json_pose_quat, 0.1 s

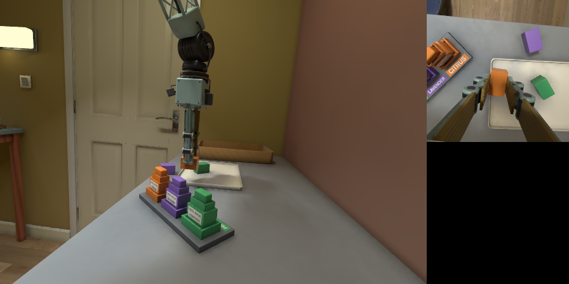R 843 134 101, 1 0 -100, 79 61 1, 34. Base. Camera 441 -385 252, 69 71 -15, 72 -69 8
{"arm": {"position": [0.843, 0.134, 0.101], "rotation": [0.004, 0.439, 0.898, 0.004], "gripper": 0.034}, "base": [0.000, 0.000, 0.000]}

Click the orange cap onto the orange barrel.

{"arm": {"position": [0.815, 0.121, 0.126], "rotation": [-0.001, 0.508, 0.861, 0.000], "gripper": 0.024}}
